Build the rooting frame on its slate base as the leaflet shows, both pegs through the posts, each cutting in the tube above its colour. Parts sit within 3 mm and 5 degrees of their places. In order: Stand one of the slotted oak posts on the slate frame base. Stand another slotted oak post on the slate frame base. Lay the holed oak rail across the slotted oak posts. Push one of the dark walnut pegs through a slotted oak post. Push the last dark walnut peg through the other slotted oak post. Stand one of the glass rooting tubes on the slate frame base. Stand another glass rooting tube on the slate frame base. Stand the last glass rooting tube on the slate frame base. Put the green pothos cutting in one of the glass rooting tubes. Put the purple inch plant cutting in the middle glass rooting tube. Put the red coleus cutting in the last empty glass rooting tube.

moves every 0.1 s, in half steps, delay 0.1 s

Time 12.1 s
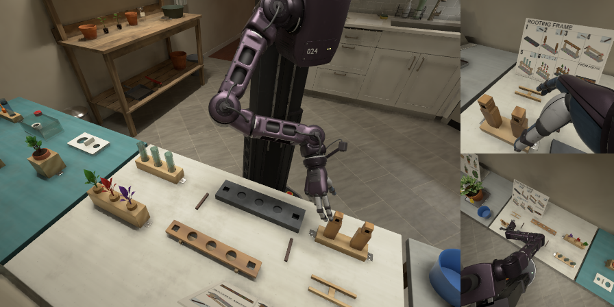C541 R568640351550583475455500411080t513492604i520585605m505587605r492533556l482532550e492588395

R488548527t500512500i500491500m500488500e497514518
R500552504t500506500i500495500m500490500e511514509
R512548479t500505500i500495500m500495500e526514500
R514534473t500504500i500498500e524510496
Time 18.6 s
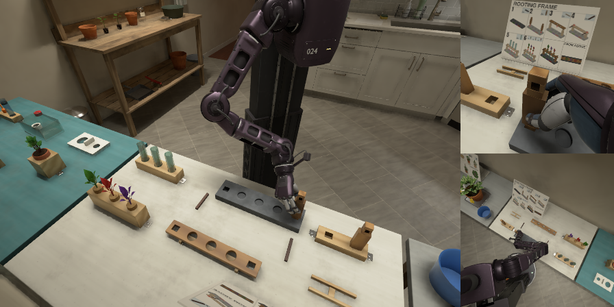C541 R551662365549582470453495412016t513526604i519555605m505554605r491536547l482535542e484594410

R502510500
R502510500
R502508500
hold
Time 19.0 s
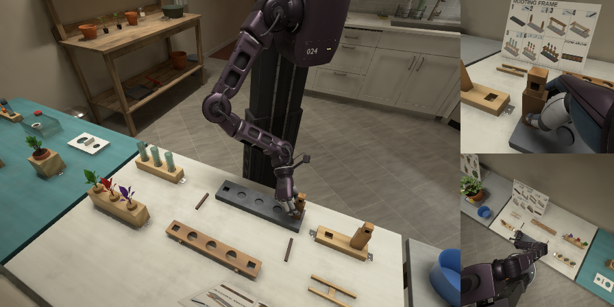C541 R552665365549582470453495412016t513526604i519555605m505554605r491536547l482535542e485595410

R500502502
hold
R500502500502500502500
R502500500500500500500
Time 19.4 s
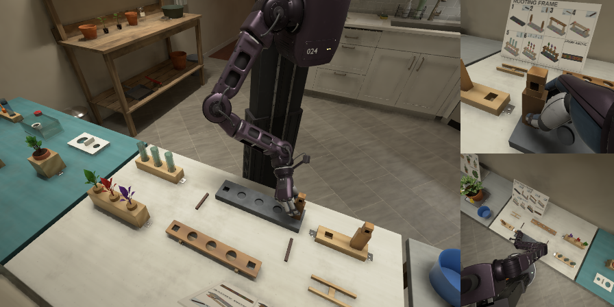C541 R552665365549582470453495412016t513526604i519555605m505554605r491536547l482535542e486595411

R502500500500500500500
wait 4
R500500500t500506498i500497499m500497499
Rt500501500i500499500m500499500
R502500500498500498500t500498500i500502500m500502500
Rt500497500i500504500m500504500
R502500502500500500500t500492500i500508500m500508500r500499501l500499501
